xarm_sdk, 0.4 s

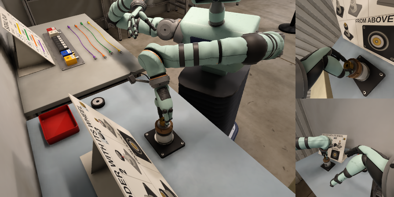R 392 -186 270, 24 75 -62, 97 -22 10, 81, tips 13 -10 103, 18 89 104, 3 90 105. L 629 36 106, 0 0 -100, -54 -84 0, 13, tips 14 -22 104, 14 -57 106, 5 -38 53. Base. Camera 1042 286 619, -61 -45 -65, -55 83 -6
right.set_servo_cartesian([392.3, -186.3, 269.7, 170.9, -50.8, 84.1])
right.set_gripper_position(850)
right.move_thumb(12.6, -10.3, 103.3)
right.move_index(17.8, 89.0, 104.3)
right.move_middle(3.4, 89.6, 105.3)
left.set_servo_cartesian([628.7, 35.8, 105.7, -179.8, -0.1, -32.9])
left.set_gripper_position(140)
left.move_thumb(14.2, -21.5, 104.4)
left.move_index(13.9, -56.9, 105.7)
left.move_middle(5.3, -37.8, 53.1)
base.move(0.0, 0.0, 0.0)

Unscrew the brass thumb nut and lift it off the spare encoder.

right.set_servo_cartesian([392.0, -186.8, 269.7, 170.8, -50.8, 84.2])
left.set_servo_cartesian([628.3, 35.5, 105.0, -180.2, 0.2, -55.0])
left.set_gripper_position(159)
left.move_thumb(14.2, -20.5, 104.4)
left.move_index(13.7, -58.1, 105.6)
left.move_middle(5.3, -37.9, 53.0)
